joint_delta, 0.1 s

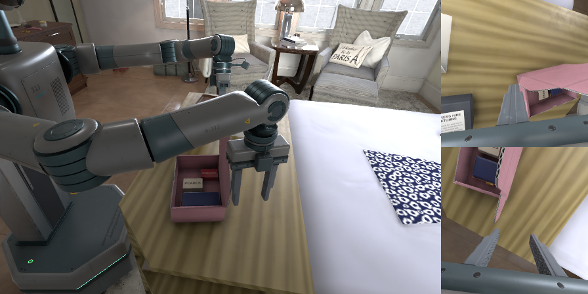R joints 99 33 -88 55 93 -99 -80, 759 -339 181, 0 0 -100, 98 22 0, 68. L joints 90 23 -73 77 97 -90 58, 696 54 181, 2 -34 -94, 5 -94 34, 0. Torso joints 448. Base. Camera 657 -764 641, 4 81 -59, 100 -2 4

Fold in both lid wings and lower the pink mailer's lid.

R499496501495504496500500 L499493500492502499499501 B500500500
